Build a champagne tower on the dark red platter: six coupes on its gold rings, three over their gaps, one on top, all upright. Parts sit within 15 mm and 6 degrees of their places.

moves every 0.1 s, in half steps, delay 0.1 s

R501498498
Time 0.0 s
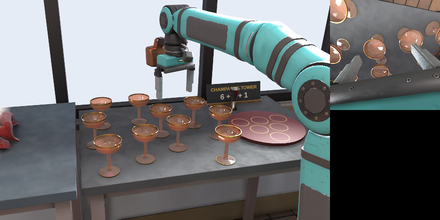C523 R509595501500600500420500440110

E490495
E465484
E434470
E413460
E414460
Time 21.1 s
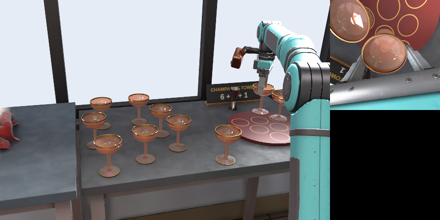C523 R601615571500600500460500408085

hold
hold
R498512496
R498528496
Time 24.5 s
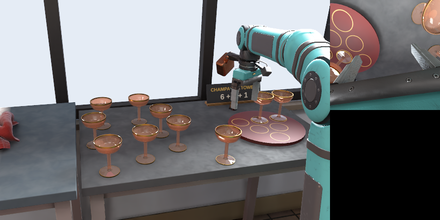C523 R570613524500600501424501435110

R421524376500532500500
R430526387500526500500
R442526406500520500500
R458524429499514502500
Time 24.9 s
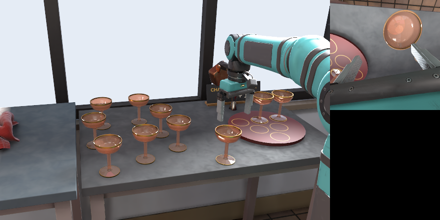C523 R558617505500600500414501449110

R473520453
R484514474
R493506487500502500500
hold
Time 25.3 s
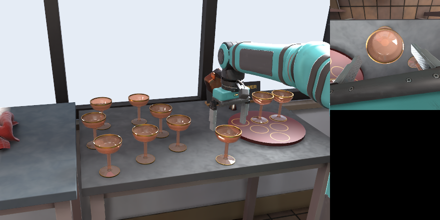C523 R553620496500600500411500455110

hold
hold
R502510496
R504522497
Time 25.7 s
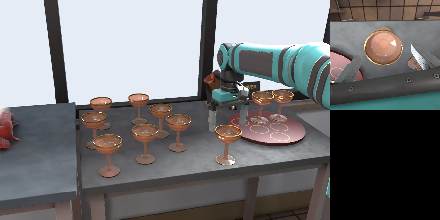C523 R552621496500600500411500455110

R504534497
R504536497
R502530496
R501520498
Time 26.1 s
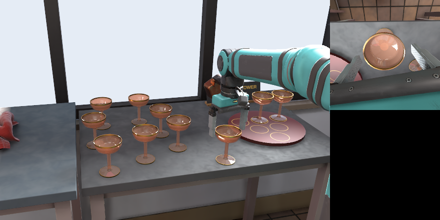C523 R553626495500600500411500455110

hold
R501502498500500500470
R501502498
hold
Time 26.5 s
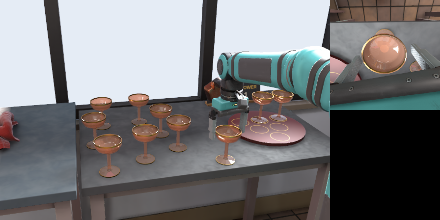C523 R553628495500600500411500455087

hold
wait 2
R501488498
R504474502
R520458514502502501500
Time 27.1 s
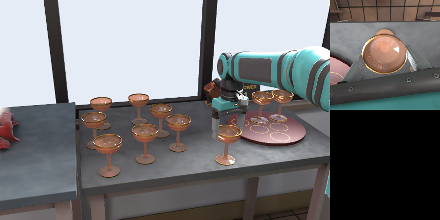C523 R553628496500600500411500455085

R540448532502504501500
R569448555500506500500
R591454574500508500500
R610462586500510500500
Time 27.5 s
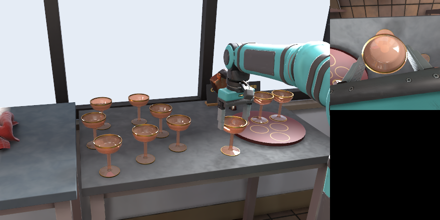C523 R561620503500600500410500457085

R620470592500514500500
R624474594501514498500
R625478593501516498500
R623482595501516498500
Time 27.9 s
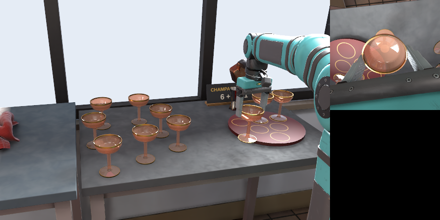C523 R577616515499600500407499463085

R623484597501516498500
R621486601501514498500
R618488603501514498500
R611490606501514498500
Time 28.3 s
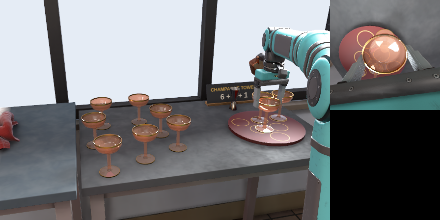C523 R598614533500600500404500472085

R604492608501514498500
R590496603500512500500
R574502591
R552506568502506500500
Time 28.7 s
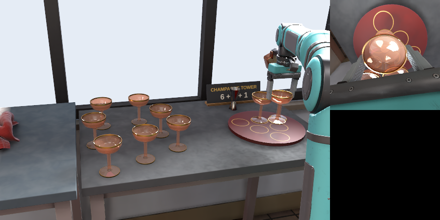C523 R612613548500600500402500478085

R533508544
R518506522
hold
R504498501500500498500
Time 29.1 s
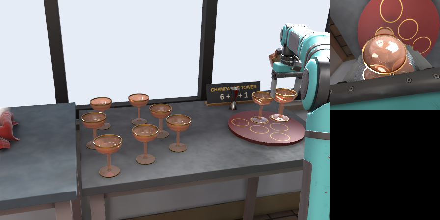C523 R617615555500600500402500480085

hold
hold
hold
R498512498
R498528498
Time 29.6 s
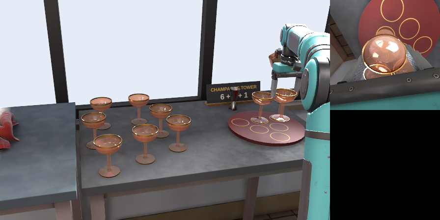C523 R618615555500600500402500480085

R498540498
R498542498
R498536498
R500526498
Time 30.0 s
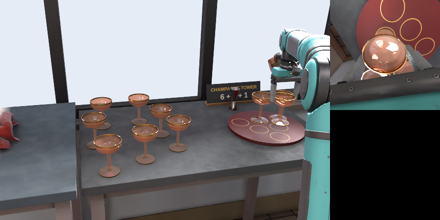C523 R617621555500600500402500480085

R500518498
hold
hold
R498500498500500500525
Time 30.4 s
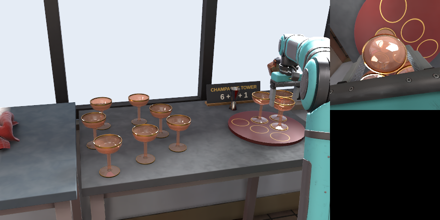C523 R617624555500600500402500480085

hold
hold
hold
hold
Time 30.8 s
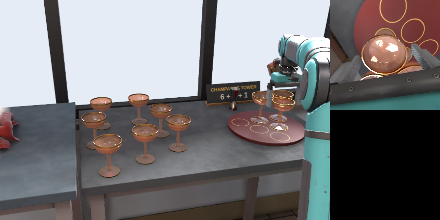C523 R617625555500600500402500480110

hold
R501484496
R499468496
R495446495
R487432493
R462432484
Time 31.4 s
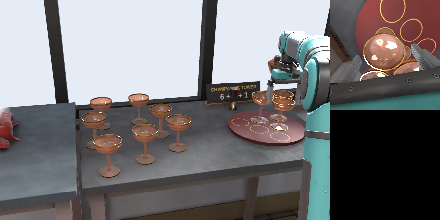C523 R617620555500600500402500480110

R434442472
R402456459
R378470450
R364480447
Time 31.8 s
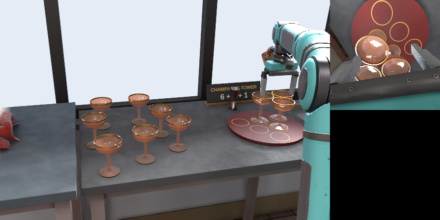C523 R604612551501600500402501480110

R358486444
R356492444
R357496442
R356500444
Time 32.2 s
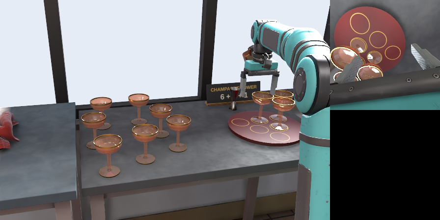C523 R583610542501600500402501480110

R357502442
R356504444
R355504441
R354506443
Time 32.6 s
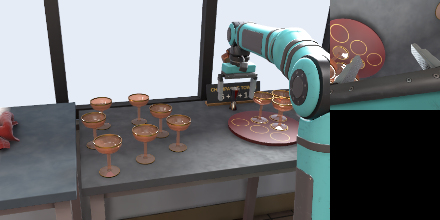C523 R561611534501600500402501480110

R356508444
R357510442
R357512442
R358516444
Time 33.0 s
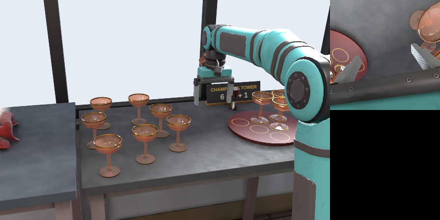C523 R538613526501600500402501480110

R364520445
R379526452
R398528458
R428528471
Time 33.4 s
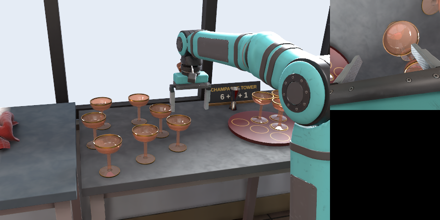C523 R521616519501600500402501480110

R455526480
R478516489
hold
hold
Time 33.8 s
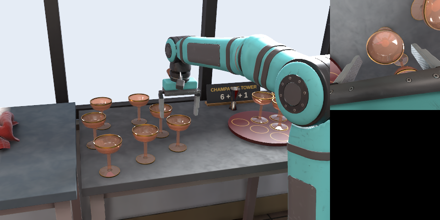C523 R513620516501600500402501480110

hold
hold
R500512498
R500524498
R500536498
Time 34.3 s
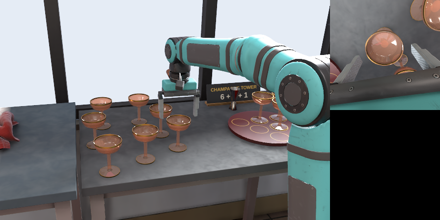C523 R513621516500600500402500480110

R500536498
R500530498
R500518498
R500510498
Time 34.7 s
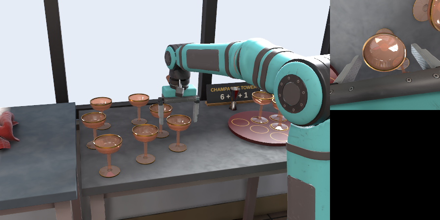C523 R513627516500600500402500480110

R500504498500500502470
R500502498
R500502498
hold
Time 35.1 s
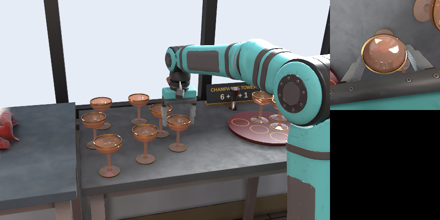C523 R513628516500600500402500480085

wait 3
R500488498
R504476499
R519460506500504500500
R540452514502510500500
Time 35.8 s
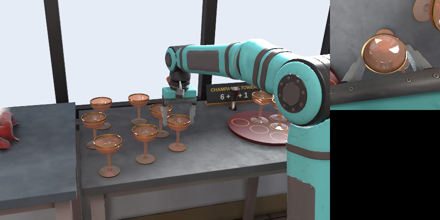C523 R513627516500600500402500480085

R570450527500518500500
R597454537500526500500
R618462546500534498500
R629468549500540498500
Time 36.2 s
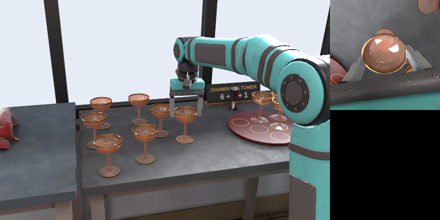C523 R524620521499600500401499489085

R632474551500546498500
R635478550500548498500
R632482550500550498500
R631484549502550498500
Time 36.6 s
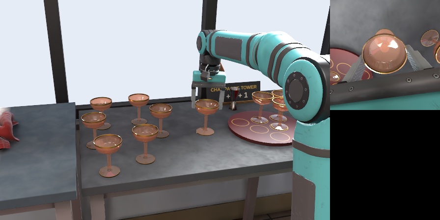C523 R541616528499600500401499510085

R629486548502550498500
R631486549502550500500
R632488549500550500500
R633490551500548500500
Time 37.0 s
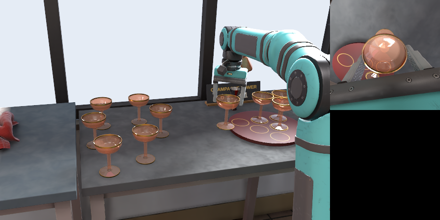C523 R564614537499600500408499539085

R632492551499546498500
R629494548501542497500
R615498544501534497500
R597502536502526499500
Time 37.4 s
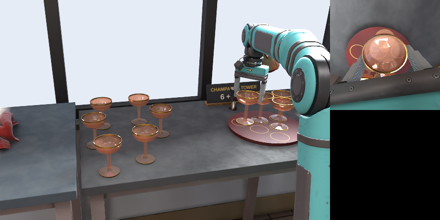C523 R582613544499600500419500558085

R571506526500518500500
R547510515500512500500
R525506507
hold
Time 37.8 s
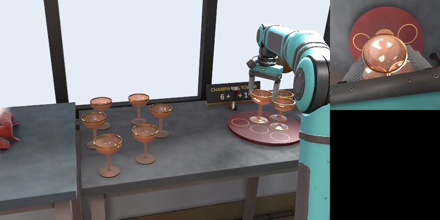C523 R595615549499600500426500568085

hold
hold
hold
R500512497
R500526497
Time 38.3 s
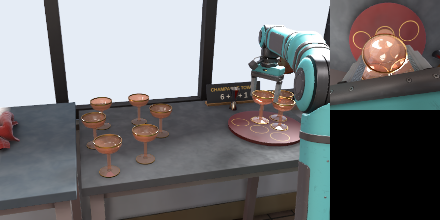C523 R596615550500600500427500569085

R500538497
R500540497
R499536496
R499528496
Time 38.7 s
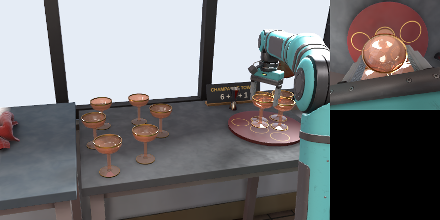C523 R596621550500600500427500569085

R499516496
R499508499
hold
R499500499500500500525
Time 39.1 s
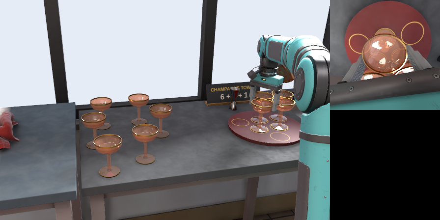C523 R596625549500600500427500569085

hold
R500500497
hold
hold
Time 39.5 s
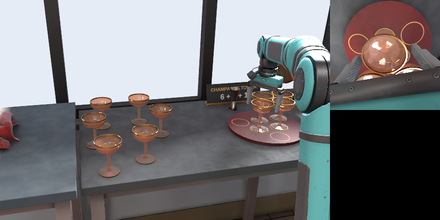C523 R596625550500600500427500569110

hold
R500484497
R497470497
R492446497
R480430497501496499500
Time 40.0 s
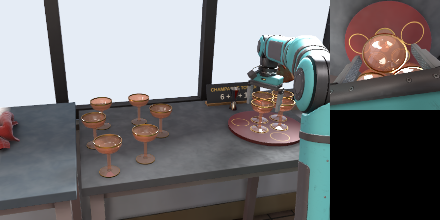C523 R596623550500600500427500569110

R453426494501490499500
R424432492500484500500
R392450488500476500500
R369464487500468500500
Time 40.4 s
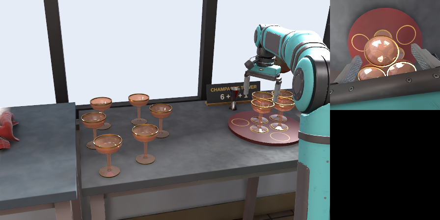C523 R589613549500600500424500565110

R356480486500462500500
R352490486500458500500
R351498486501456502500
R350504486501454502500
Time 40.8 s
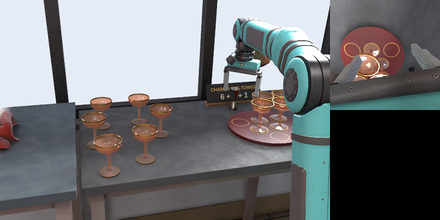C523 R567610547501600500412501548110

R350508487501452502500
R350512487501452502500
R350516486501452502500
R350516485501452502500
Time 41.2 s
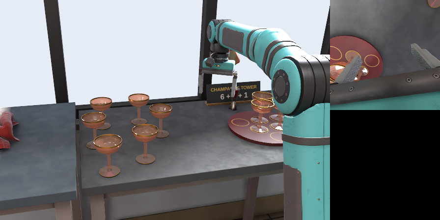C523 R547611546501600500404500528110

R349518486500452500500
R350520487500454500500
R352522487500458500500
R358522487500464502500
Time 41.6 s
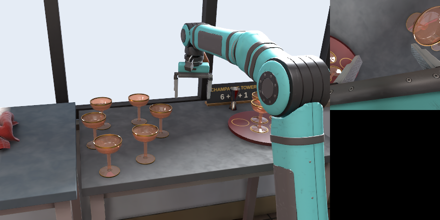C523 R524614544501600500400501502110

R374524488500470502500
R395524489500476502500
R423520490500484502500
R448518494500490502500
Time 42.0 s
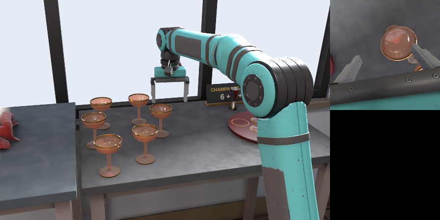C523 R502618543500600500401501483110

R472512497
R488506498
hold
hold
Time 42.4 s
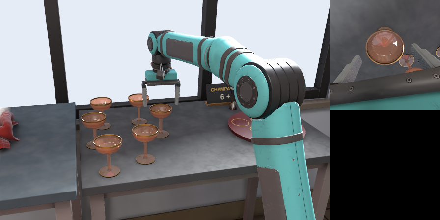C523 R497621543500600500402500480110

hold
R500510498
R500522498
R500534498
R500536498
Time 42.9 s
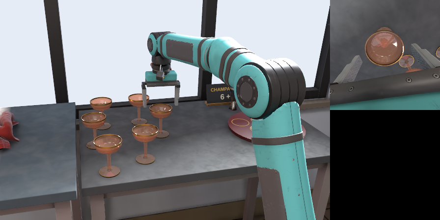C523 R497622542500600500402500480110

R501528496
R501518496
R498508498
R498502498500500500470
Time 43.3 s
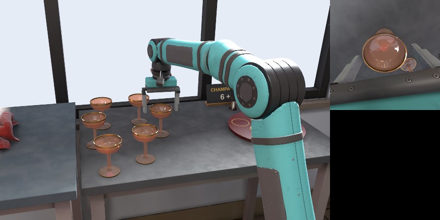C523 R497628542500600500402500480110

R498502498
R500502498
hold
hold
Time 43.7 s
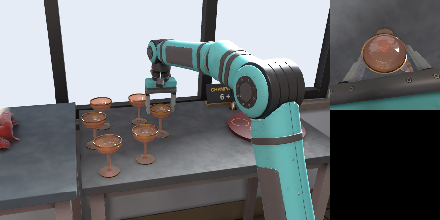C523 R497628542500600500402500480082

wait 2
R500488498
R505474497
R526458493
R551448488
R584446477
